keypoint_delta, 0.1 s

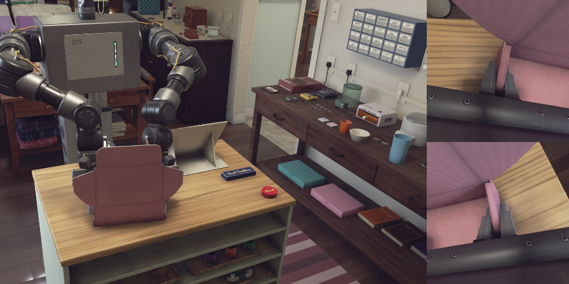R -293 737 1046, 15 83 -53, -96 0 -27, 10. L -99 743 1095, 15 85 -51, -96 1 -27, 9. Base. Camera 771, 3 43 90, 100 -7 0

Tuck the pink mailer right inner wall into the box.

R505518498495502502504502504 L497514500504498498496498496
